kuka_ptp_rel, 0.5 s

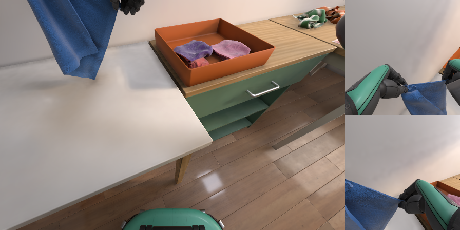R joints 128 11 -85 90 45 -73 116, 657 141 1003, 44 52 -73, 89 -36 28, 0, tips 12 43 125, 22 52 126, 2 51 126, -12 47 122, -27 49 109. L joints -1 123 59 105 82 -67 51, 609 257 1118, 42 4 -91, -90 -7 -42, 0, tips 15 -42 125, 21 -55 127, 1 -52 127, -13 -47 122, -28 -49 109. Torso joints 79. Base. Head 0 32. Camera 247 0 1084, 59 0 -81, 0 -100 0

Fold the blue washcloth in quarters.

R: PTP_REL {A1 2.37, A2 6.80, A3 1.07, A4 6.64, A5 4.62, A6 -1.87, A7 -9.12}
R: GRIP(0.3)
L: PTP_REL {A1 -2.07, A2 -3.34, A3 2.47, A4 0.22, A5 9.60, A6 6.44, A7 -14.78}
